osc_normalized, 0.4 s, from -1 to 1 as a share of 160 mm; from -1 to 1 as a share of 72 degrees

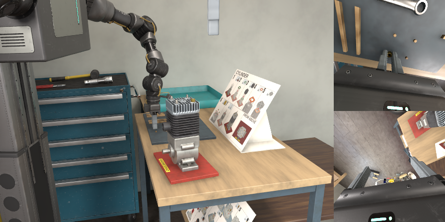R 585 -293 498, 0 0 -100, 0 100 0, 110. L 327 399 27, 0 0 -100, 30 -95 0, 13. Base. Camera 567 -980 518, -12 95 -29, 99 12 -4

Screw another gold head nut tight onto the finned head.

[0.000, 0.000, 0.000, 0.000, 0.000, 0.000, -1.00, 0.003, -0.018, 0.155, 0.005, -0.002, 0.034, 0.83, 0.000, 0.000, 0.000]
